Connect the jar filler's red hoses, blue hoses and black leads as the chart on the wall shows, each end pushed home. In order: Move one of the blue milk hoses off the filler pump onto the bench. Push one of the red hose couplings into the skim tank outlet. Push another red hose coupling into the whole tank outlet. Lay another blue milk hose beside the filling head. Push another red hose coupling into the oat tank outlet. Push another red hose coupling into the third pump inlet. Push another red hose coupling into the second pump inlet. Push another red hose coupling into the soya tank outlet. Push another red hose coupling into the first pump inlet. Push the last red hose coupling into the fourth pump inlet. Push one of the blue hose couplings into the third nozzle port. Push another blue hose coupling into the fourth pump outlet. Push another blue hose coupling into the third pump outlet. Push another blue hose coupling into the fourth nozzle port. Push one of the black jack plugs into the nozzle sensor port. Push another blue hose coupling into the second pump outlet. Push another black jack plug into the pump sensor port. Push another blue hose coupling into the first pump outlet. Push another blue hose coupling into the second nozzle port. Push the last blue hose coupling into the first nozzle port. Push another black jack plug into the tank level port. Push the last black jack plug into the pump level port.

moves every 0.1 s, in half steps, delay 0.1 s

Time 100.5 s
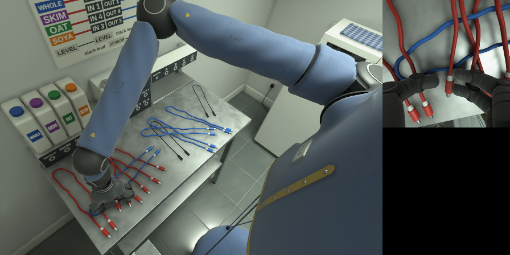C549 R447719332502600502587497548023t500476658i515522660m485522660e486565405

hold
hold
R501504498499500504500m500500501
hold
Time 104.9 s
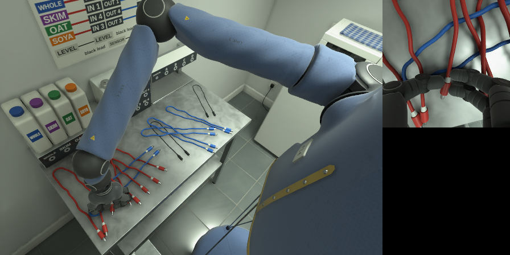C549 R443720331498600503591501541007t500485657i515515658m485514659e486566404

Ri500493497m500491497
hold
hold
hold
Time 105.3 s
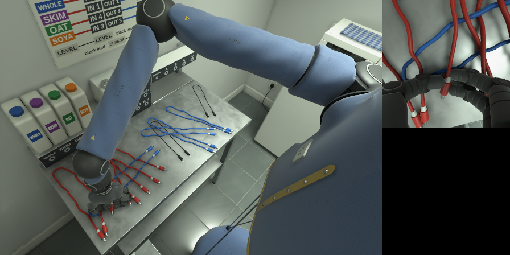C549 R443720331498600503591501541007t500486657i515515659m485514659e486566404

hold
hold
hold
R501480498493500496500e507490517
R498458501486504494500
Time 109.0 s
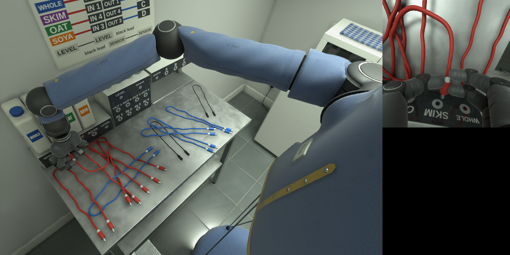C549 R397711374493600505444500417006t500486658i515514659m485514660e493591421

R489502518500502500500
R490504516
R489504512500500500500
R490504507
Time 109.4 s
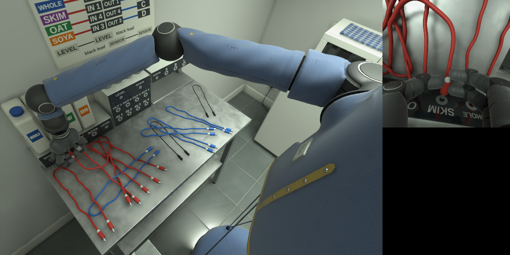C549 R394712379493600504443500418006t500486658i515514659m485514660e493592420

R491500505
R494498502
hold
R500498500
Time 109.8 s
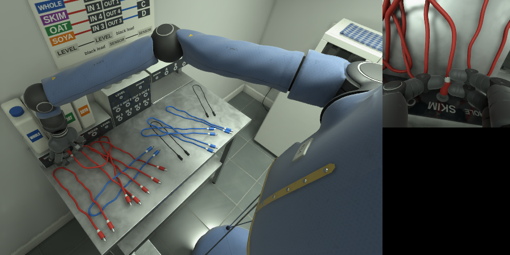C549 R392713380494600504443500418006t500486658i515514660m485514660e492593419

hold
hold
hold
R495498504t500513493i500491495m500489495
R490498509t500514492i500490494m500488494
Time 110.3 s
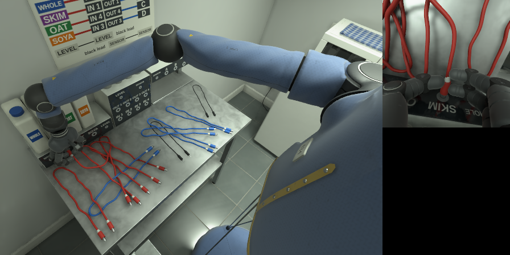C549 R392713380493600504443500418006t500486658i515514660m485514660e492593419

R487498512
R487498512m500487494
hold
R494498506
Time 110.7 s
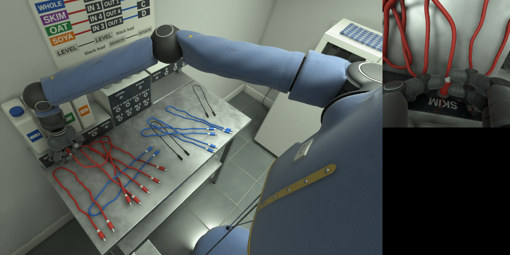C549 R390713382493600504443500418006t500486658i515514660m485514660e492593417

hold
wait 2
R499500502t500512493i500491495m500489495
R500500500t500504497i500498498m500496498
R501498498t500494500i500505500m500505500
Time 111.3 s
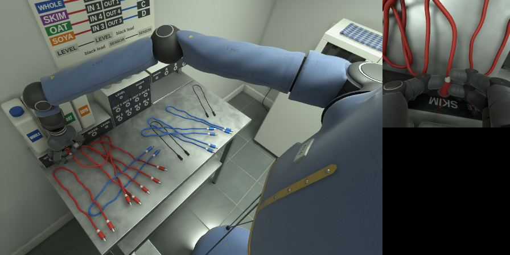C549 R390713382493600505443500418006t500486658i515514660m485514660e492593417

Rt500491500i500508500m500508500
Rt500490501i500507500m500509501
R502498499m500506501
Rt500498500i500502500m500502500
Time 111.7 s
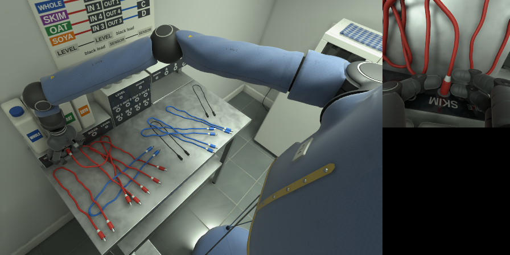C549 R390713382493600504443500418020t500478658i515521660m485521660e492593418

R503494497
R508478491t500501500e494484495
R516460483e496458501
R532450467500494500500e499452511
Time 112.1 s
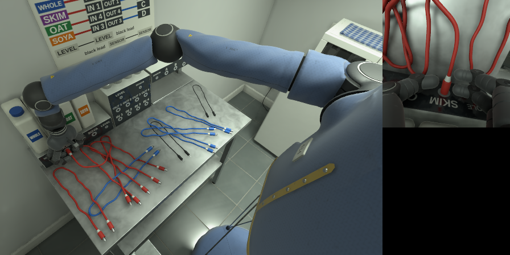C549 R391712382493600504443500418024t500476658i515523660m485523660e492591418

R550456451499482498500e507458517
R552472443499460498500
R545486442499440498500
R545498442501430496500
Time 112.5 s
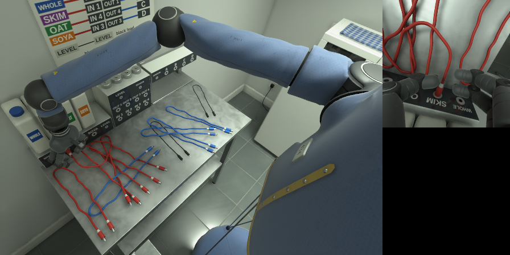C549 R400703373492600503457500410024t500476659i515523660m485522660e494580423

R541496444501426496500
R541496444499426496500e496474493
R544496445499426496500
R544496445501428498500
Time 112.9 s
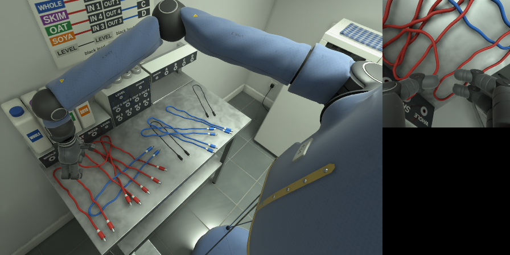C549 R409703360494600500511500401024t500476659i515523660m485522660e494575423

R544500445501428498500e494490487
R541500444501428498500e493492485
R541500444501426498500
R539500444501428498500
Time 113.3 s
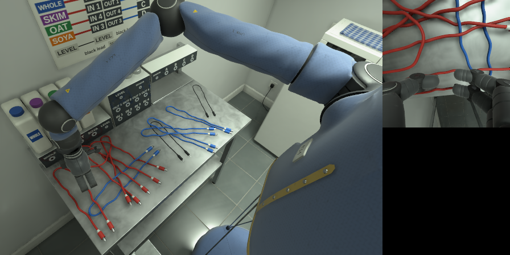C549 R418703349496600498563501422024t500476659i515523660m485522660e492570420

R541504444501428498500
R544506445501428498500
R543506443502428499500e483478457
R542510445502428499500e485474457
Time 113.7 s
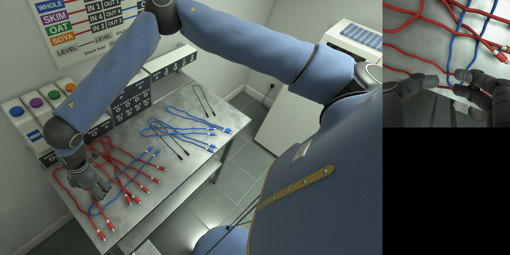C549 R427704336499600497595500468024t500476659i515523660m485522660e490566413

R541510444502428499500
R544512445502428499500
R540510446502428499500
R539512450502434499500
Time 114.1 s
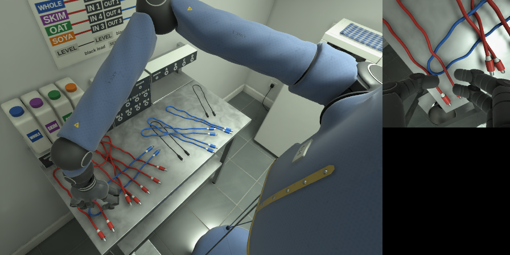C549 R437707325500600499597500523024t500476659i515523660m485522660e486560402

R534510454501442502500e488484453
R527508467501456502500
R518504476500472500500
R509500489500486500500
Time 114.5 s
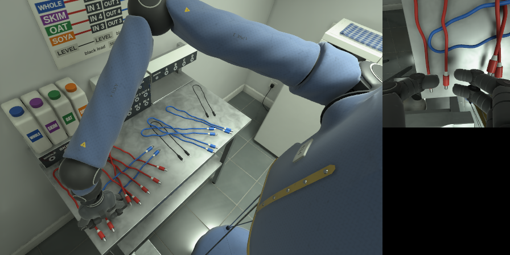C549 R444709315500600500578500563024t500476659i515523660m485522660e484556392

hold
R502498499
hold
R501502498499500498500
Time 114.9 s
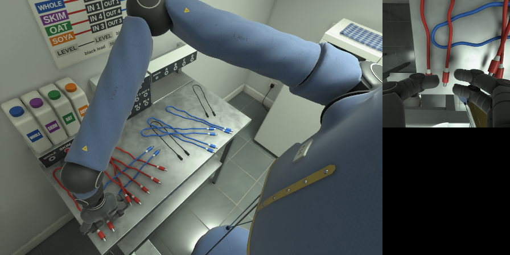C549 R445710314500600500573500568024t500476659i515523660m485522660e483555391

R501516498494500495500
R500532500491500492500
R500538500
R502536501498498499500
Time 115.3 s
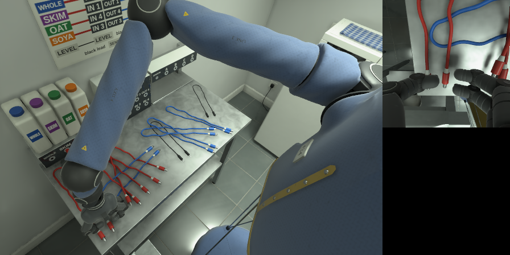C549 R445713314503600496573500568024t500476659i515523660m485522660e483559393

R511520507500492500500
R519510515500486500500
R522508516500486500500
R519512515500488500500
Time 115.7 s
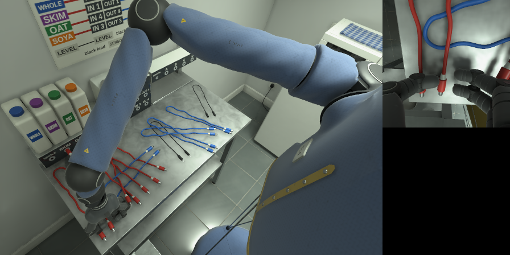C549 R447719316504600496569500572024t500476659i515523660m485522660e483563394

R511510507
hold
Ri500500501
hold
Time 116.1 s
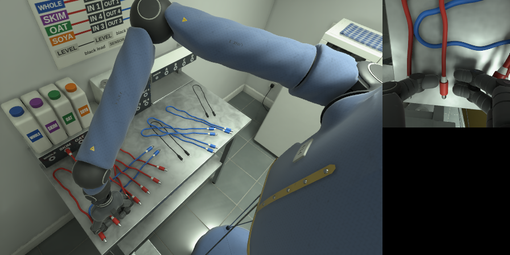C549 R449721318505600496565500576023t500476659i515522659m485522660e483563396

R501500498500498500500i500500502
R501500496504488505500e498506492
R501500496507480510500t500503500i500497501m500497500e497518497
R501500498507484508500t500504498i500498499m500497499
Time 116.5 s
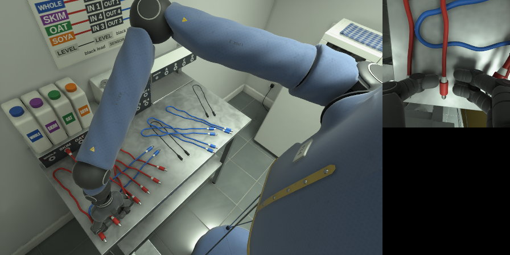C549 R449721318503600497562500578023t500476659i515521659m485522660e483563395

R502500501t500508497i500495498m500494498
Rt500509495i500493497m500493497
Rt500506497i500495498
Rt500506498i500495498m500494498
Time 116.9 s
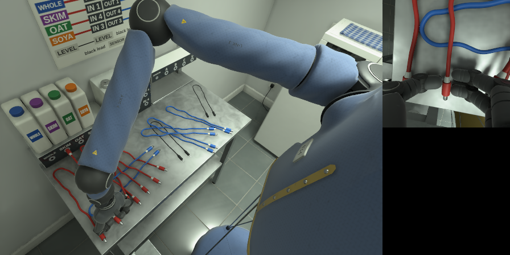C549 R449721318500600500557500582012t500483656i515517658m485518658e483564395

Rt500507498i500494498m500493498
hold
Rt500508497i500493498m500492498
Rm500492497
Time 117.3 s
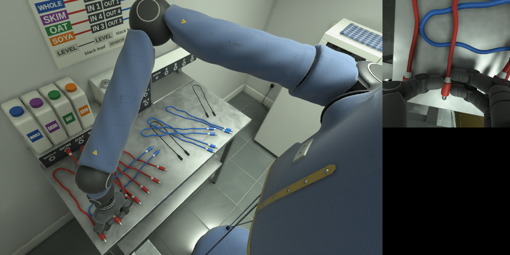C549 R449721318500600500557500582009t500485656i515515658m485516658e483564395

Rt500508496
Rt500509496i500492497m500491497
hold
hold
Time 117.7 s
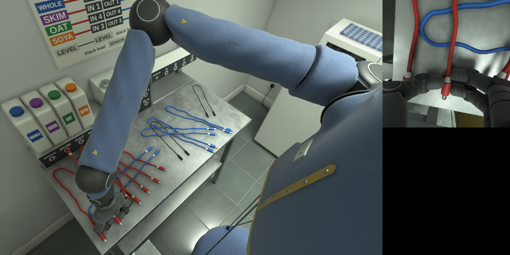C549 R449721318500600500557500582008t500485657i515515659m485516659e483564395

hold
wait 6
R499476498496502493500
R496454501492506488500
R485450511488526487500
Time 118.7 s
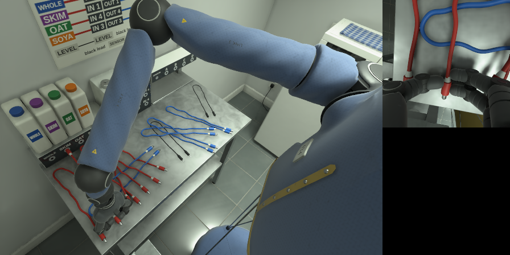C549 R449719318502600499557500582008t500485657i515514659m485516660e484564396

R474458518486548488500
R468464526486562488500
R464468527487566491500
R464470526486568494500
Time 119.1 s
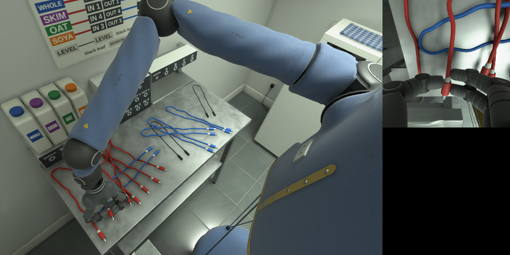C549 R444710322509599487580501560008t500485657i515515659m485516660e488565410

R464472526484570496500
R464474526487570498500e538536576
R464476526487568500500e537530566
R461480524490570503500
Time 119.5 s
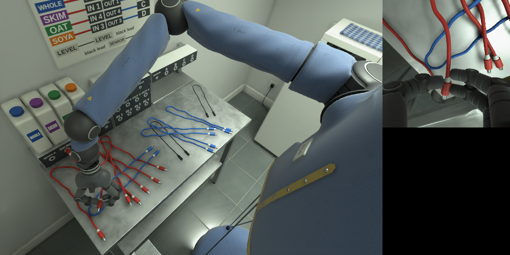C549 R436704328502597474599501510008t500485657i515515659m485516660e496573427

R464486526492570502500
R462488526497570503500
R461494524499570502500
R459500523502572501500e500520500
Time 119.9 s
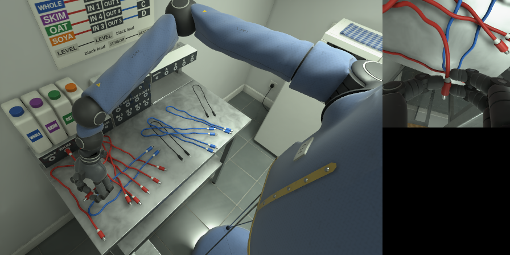C549 R427701334485595472591502458008t500485657i515514659m485516660e503579437

R459504525504570499500e489514485
R459504523504570499500
R457502523505572496500
R459506523505570496500
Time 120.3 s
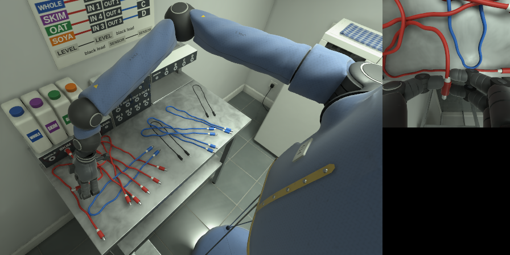C549 R417702341474595485555502417008t500485657i515514659m485516660e501583435

R457506523505570496500
R457506523503572495500e469518445
R458506525503570495500e467514439
R456504526503572495500e465508433
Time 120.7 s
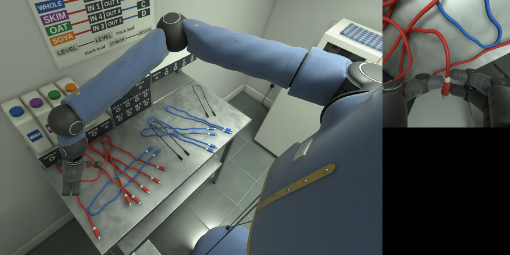C549 R408704347474597502504503400008t500485657i515514659m485516660e495588425

R455506524503570495500e462496424
R452508527500568494500e464498421
R449512532497560490500e469500424
R453522537494538487500e476504434
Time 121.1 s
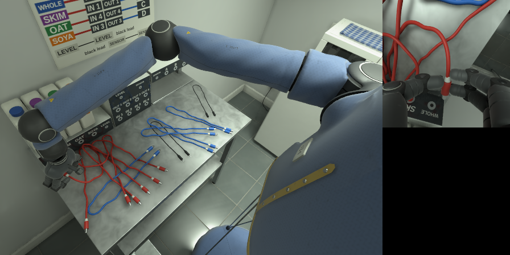C549 R397706354483598514453504412008t500485657i515514659m485516660e488587411

R455526539492518488500e480506441
R461526537493508490500e480508441
R471520528493502492500e482518447
R483508513496498495500e493516464
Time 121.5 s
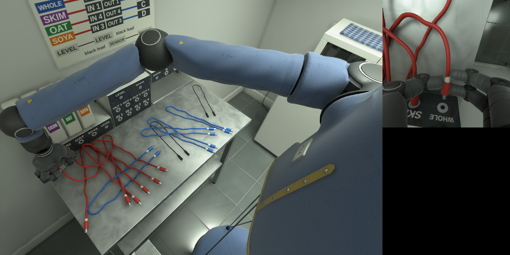C549 R388712363496599510437505423008t500485657i515514659m485516660e483588398

hold
hold
hold
R492494509501500502500t500511494i500490495m500489495
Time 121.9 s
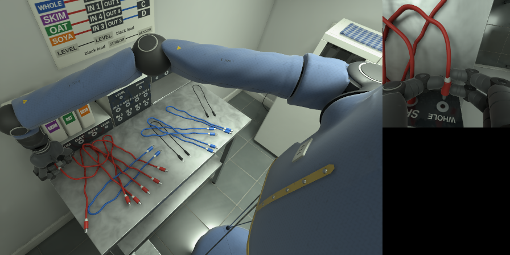C549 R385713365498600508437505422008t500485657i515514659m485516660e483589395

R481492518t500512493m500488494
R482496516502500501500i500489495
R490502509
R494500506t500512493m500488494
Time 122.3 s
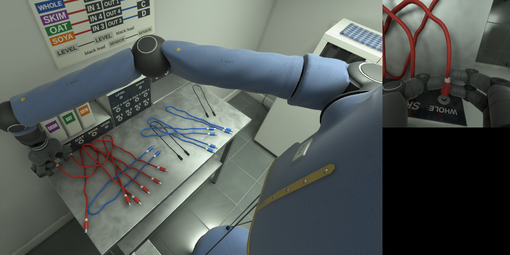C549 R382713368497600509437505422007t500485657i515514659m485516660e482589393

R495496506t500513493
R494496508
R491498511
R489498512
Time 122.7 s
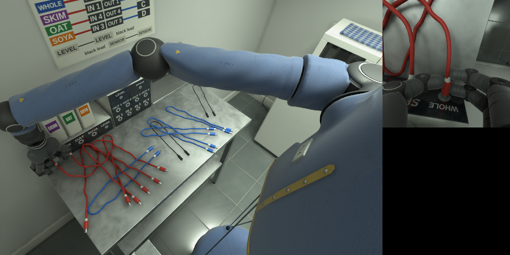C549 R380713369497600510437506422007t500485657i515514660m485516660e482590391

R489498512
R491498511
hold
hold
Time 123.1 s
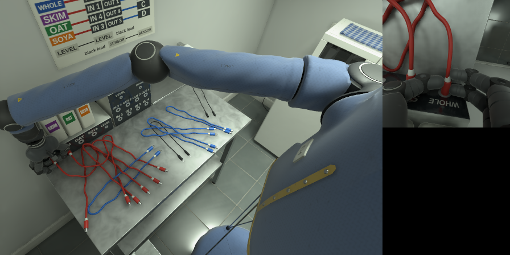C549 R379713371497600509437505422007t500485657i515514660m485516660e481591389

hold
hold
hold
R499498504t500511494i500491495m500489495
R502498501t500503497i500497497m500496497
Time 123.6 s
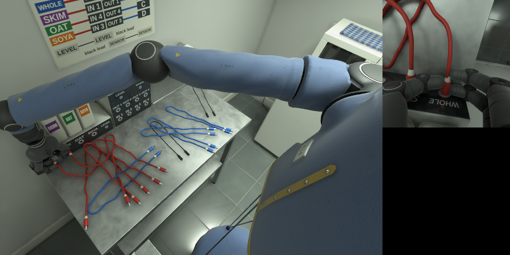C549 R379713371497599510437505422007t500485657i515514660m485516660e481591389

Rt500494501i500505500m500504500
R502498501t500491502i500507500m500506500
Rt500491502i500508500m500507500
Ri500505500m500505500
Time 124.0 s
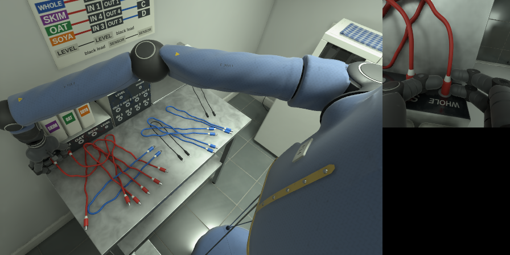C549 R379713371497599510437505422015t500481658i515518660m485519660e481591390

Rt500498500i500502500
R505494496m500500501
R510478491m500499500
R518458482500498500500
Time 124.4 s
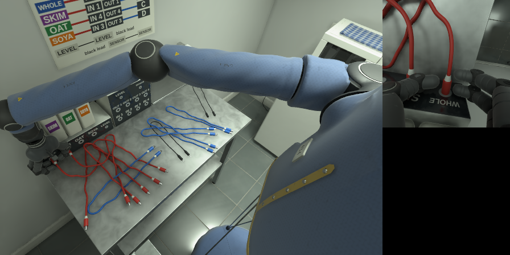C549 R379713371497599510437506422024t500476658i515523660m485523660e481591390

R535448464498490501500
R551452449498476499500t500501500e511456543
R557464447497454497500e510458534
R556472452496432495500e510460533
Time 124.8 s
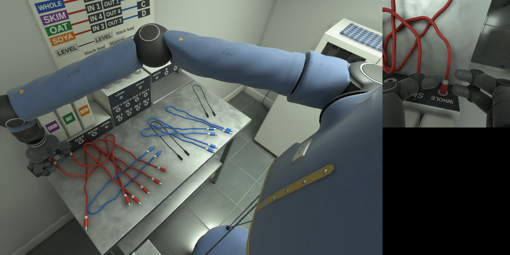C549 R385704364496600509445505417024t500476659i515523660m485522660e483582399

R549476456494422495500e511460528
R551486455496420495500e508468519
R550480458496420495500e504464507
R551478455498422492500e505458503
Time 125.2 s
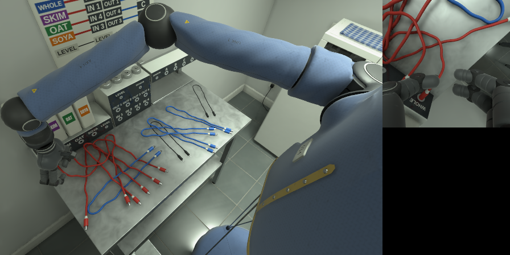C549 R397699354495600504497504400023t500477659i515523660m485522660e486572406

R558486449498422494500e503462495
R564494443498424494500
R576512435500436494500
R586534426501452496500
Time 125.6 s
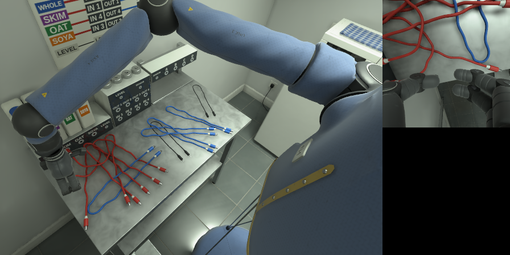C549 R409697344497600500554502416023t500477659i515523660m485522660e487562407

R587550428499474496500
R575554438e489538485
R558546451
R543532464500500500500
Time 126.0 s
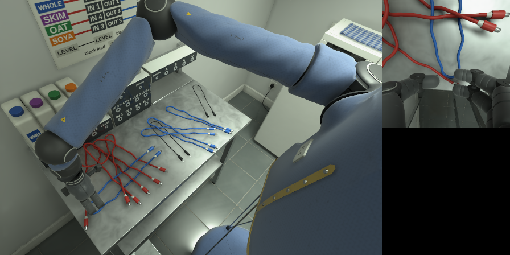C549 R427707329500600500572500430023t500477659i515523660m485522660e486566404

R525518480
R508502493
hold
hold
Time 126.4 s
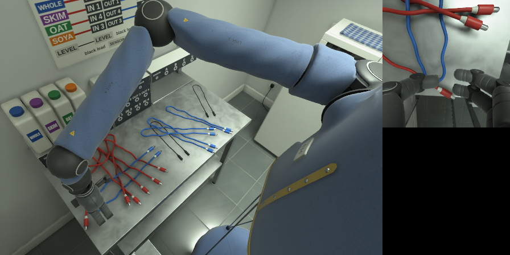C549 R433711324500600500572500430023t500477659i515523660m485522660e485569402

R496522501
R493546504
R494548502
R496536499
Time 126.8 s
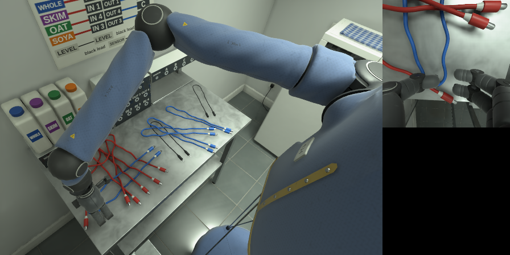C549 R433717325500600500572500430023t500477659i515523660m485522660e484573402

R501520498
hold
Rt500504501i500496501m500496501
Ri500496501
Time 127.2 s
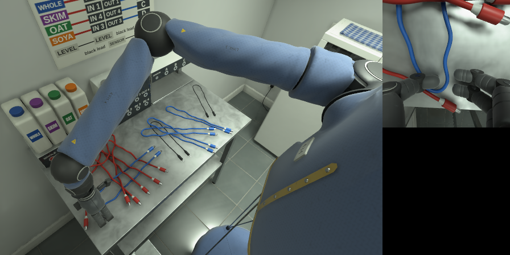C549 R432721325499600500572501430023t500477658i515522659m485522660e484576401

Rm500496500
Rt500499500i500495500m500495500
Ri500495500m500495500
Rm500495500
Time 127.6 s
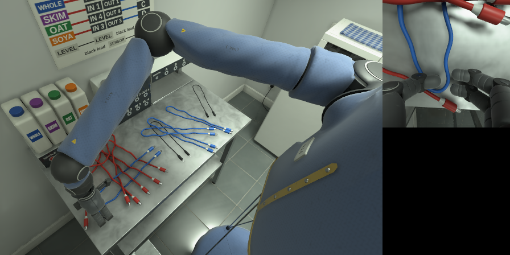C549 R432721325499600500572501430016t500479659i515518660m485518660e484576401

R501504498i500496500m500495500
Ri500496500m500496500
Ri500496501m500496501
Ri500496501m500496501
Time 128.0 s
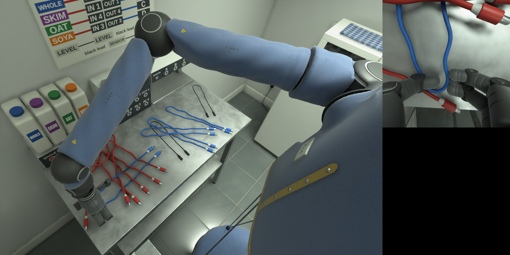C549 R432721325499600500572501430012t500478658i515513659m485512659e484577401

Ri500496501m500496501
Ri500496500m500495500
Ri500496500m500495500
Ri500496500m500495500
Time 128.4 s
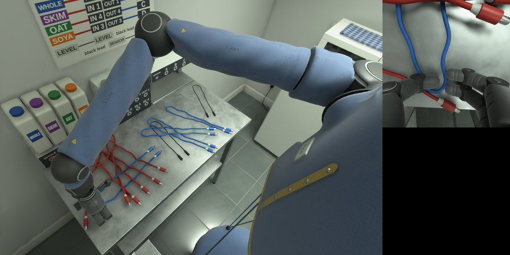C549 R432721325499600500572500430008t500477658i515508660m485508660e484577401

Ri500496500
Rt500506499i500499499m500498499
Rt500510497i500497498m500496497
Rt500513496i500495497m500493496
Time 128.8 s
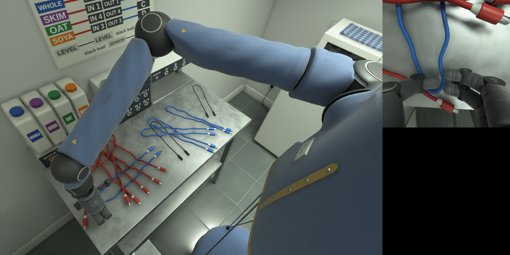C549 R432721325499600500572500430004t500478658i515504659m485505660e484577401

Rt500511496
Ri500495498m500493497
Rt500509496m500493497
Ri500494497
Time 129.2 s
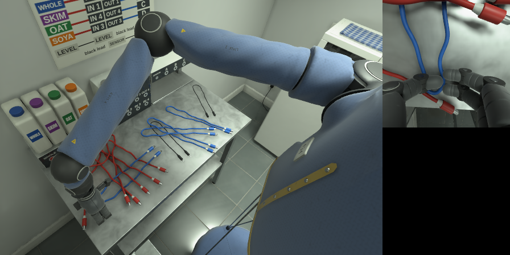C549 R432721325499600500572501430000t500483658i515503659m485504659e484577401

Rt500510496m500493497
hold
hold
Rm500493496
